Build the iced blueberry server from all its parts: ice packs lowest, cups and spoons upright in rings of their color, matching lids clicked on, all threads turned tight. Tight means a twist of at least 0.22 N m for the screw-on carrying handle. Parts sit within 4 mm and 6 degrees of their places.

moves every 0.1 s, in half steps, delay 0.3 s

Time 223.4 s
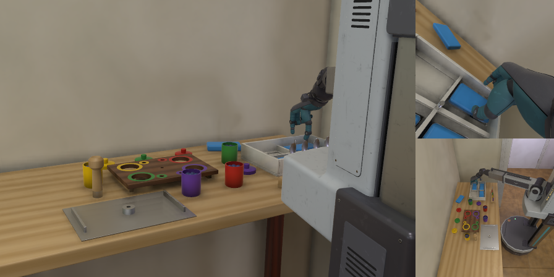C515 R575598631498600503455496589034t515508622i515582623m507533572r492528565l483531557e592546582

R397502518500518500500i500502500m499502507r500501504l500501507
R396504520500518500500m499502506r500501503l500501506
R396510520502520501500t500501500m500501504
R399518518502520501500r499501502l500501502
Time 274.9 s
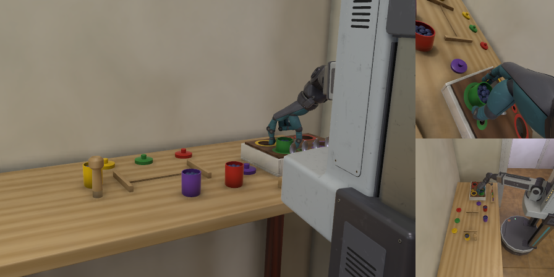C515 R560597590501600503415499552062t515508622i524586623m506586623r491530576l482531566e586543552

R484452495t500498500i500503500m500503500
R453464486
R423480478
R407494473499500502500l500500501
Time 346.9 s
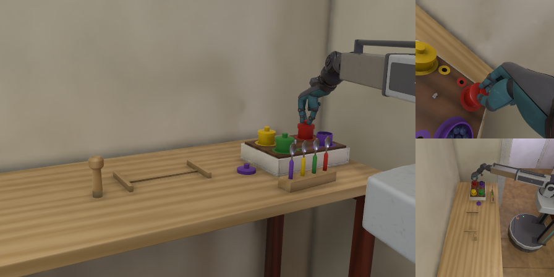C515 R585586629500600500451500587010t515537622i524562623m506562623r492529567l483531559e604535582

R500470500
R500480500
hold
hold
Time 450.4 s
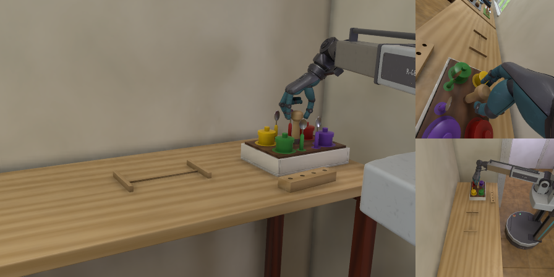C515 R572579610500600501409500458045t515518622i524578623m506578623r491531578l482532571e601529598

R500498500498466499500t500505500i500493500m500495500
R500500500498490499500t500508500i500490500m500492500
Rt500511500m500490500
R502500501497506501500t500505500i499497500m500495500
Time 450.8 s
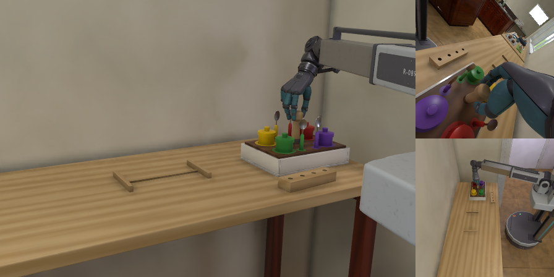C515 R572579610500600501431501427039t515520622i524573623m506575623r491531578l482532571e594528608

R501500503497518501500t501506498i499493499m500497499r500500499
R502500501500534500500t503522493i498484497m499489496r500499496l501499497
R502500501500562500500t505534485i497478494m499483492l502499496
R502500501500588500500m499484493r500499496
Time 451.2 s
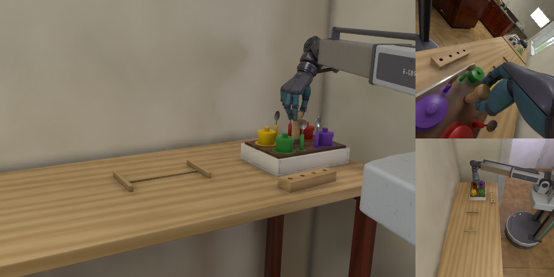C515 R572579610500600500427500432033t514523622i524571624m507571623r491531578l482532571e595529608

R502500501502602501500t506536484i497477493m500483493r500499496l502500496
R500498500502604501500t506537483i497476493r500499496l502499496
R501498498502602501500t506536483i497477493r500499496
R501500498502602501500t507534485i496479494m499485494r500499496l501499496
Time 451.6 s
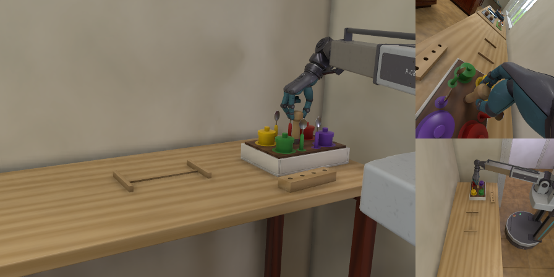C515 R572579610501600500400501494029t514524622i525569623m506568622r492530574l483531565e603529594

R500500500502604501500t507531487i495480495m498486495r500499496l500499496
R500498500502604501500t508529488i496482495m499487495r500499496l500500497
R500500500502602501500t507527490i496483496m499488496r500499496l500500498
R498500499500602500500t506526491m500489496r500499496l500501498
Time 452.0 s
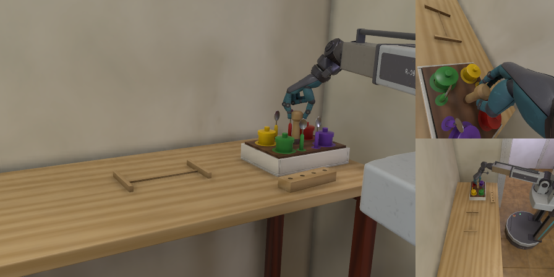C515 R573579610500600499425501566029t513524622i525569623m506569622r492529570l484530560e601529573

R497500501500602500500t506525491i497483496m500490496r500500496
R497500501501602498500t506524491l500501499
R497500501501602498500i498484496m500491497
R497500501501602498500t506525491i497483496m500490497r500501497
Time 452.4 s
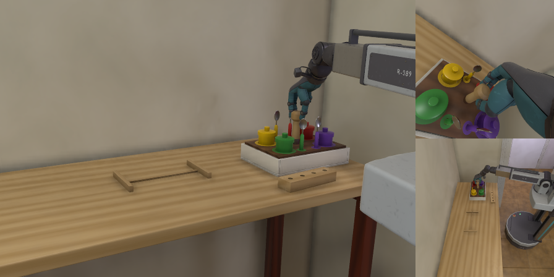C515 R573579610499600499482501598030t514524622i524569623m506569622r492528566l483530558e589529560

R496500502501604498500t506528490i497482496m500489496l501500500
R498498503501604498500t506530488i497480495m500487495
R498498503498602499500
R498500503498602499500i497481495
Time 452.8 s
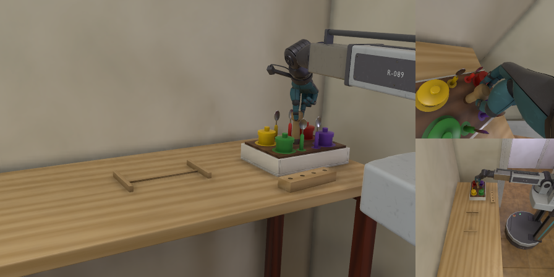C515 R573579610499600500556501583030t514524622i524569623m506569622r492529565l483531557e571529562

R498498503498602499500t507529489m499488496
R500498504498600499500
R500498504498584499500
R500498504497562501500
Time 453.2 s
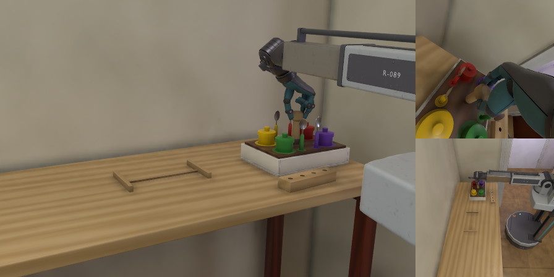C515 R572579610500600501599500511030t514524622i524569623m506569622r492529564l483531556e557529578

R500498504497534501500t507528489i498482495m500489496
hold
hold
Rt507528489i498480495m501488495
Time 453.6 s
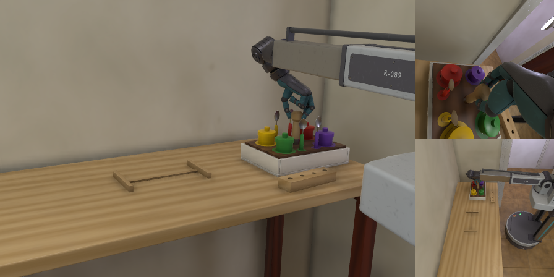C515 R572579610500600500596500473030t514524621i523570623m505569622r492529564l483531556e555529591

Rt505523493i498485497m501490497
Rt502508498i499495499m500497499r500500499
R501498505500496500500t500499500i499500500m499500500r500499500
R500498504500484500500i500501500m499501500r499500500
R501498503500466500500t500499500r500501500
R501500503500436500500i500501500m500501500r500501500
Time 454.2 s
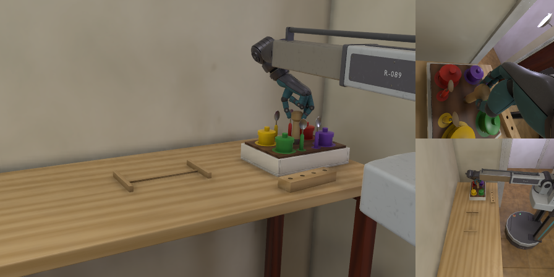C515 R572579610500600500597500475033t513523622i524571623m505570623r493528565l483531557e555529591

R502500501500410500500t500497500i500502500m500502500r500500499
R501500498500400500500t500494500i500506500m501507500r500500503l500500502
R500498500503398499500t501494500m501508500r499501505l499500505
R502498501503396499500t501497500m501505500r499501506l499501510
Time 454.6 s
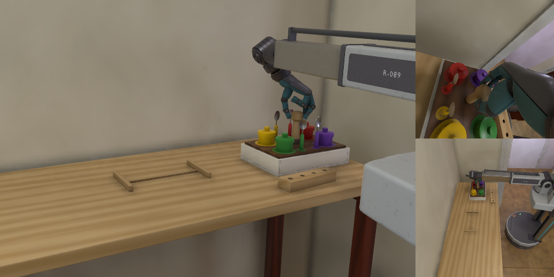C515 R572579610500600499596500528037t514521622i524573623m505573623r493529565l483531557e557529579

R503500499502396501500m501500500l499500506
R503500499502398501500r500501503
R502500501502398501500r500501503l500501502
R502500501502398501500l500501502
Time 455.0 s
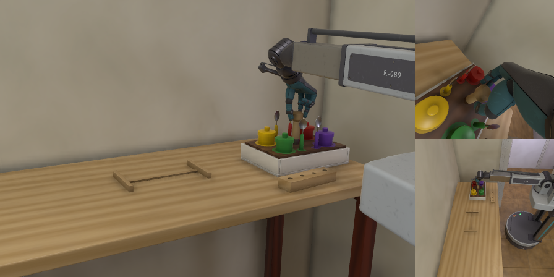C515 R572579610500600499549501587046t514517622i524578623m506578623r492530572l482531564e570529563

R502500501502398501500r499501503l500501502
R503500502502398501500r499501504l500501505
R503498502501396503500
R502498501499396502500r500500502l500501502
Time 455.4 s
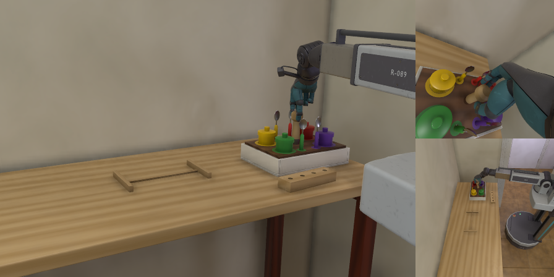C515 R572579610501600500484501599045t515517622i524578623m506577623r492531574l482532566e587529560

R501500503499396502500l500500502
R501500503499398502500
R501500503499398502500
R501500503499396502500l501500501
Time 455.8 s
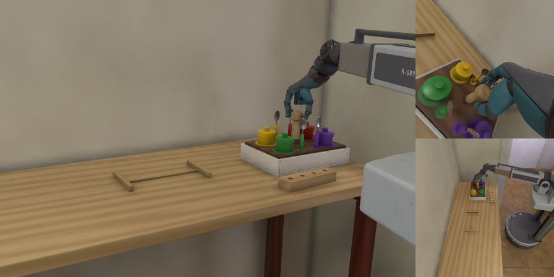C515 R572579610501600500419501559045t515517622i524578623m506577623r491532578l482532569e601529572

R501500503497396501500
R502500501497396501500
R502498501497400501500
R501498503498416499500
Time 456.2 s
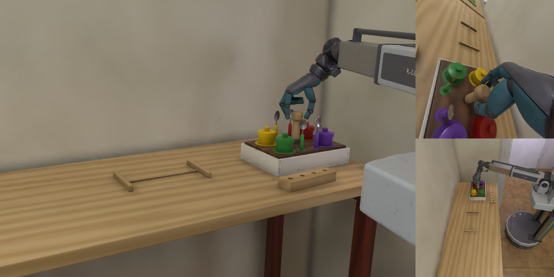C515 R572579610500600501401501486045t515517622i524578623m506577623r491532578l482532570e603529593

R499498502498438499500t500501500i500495500m500498500
R500500500498466499500t500504500i500492500m500495500
Ri500492500
R502500501498500499500t500504500i500492500m500495500
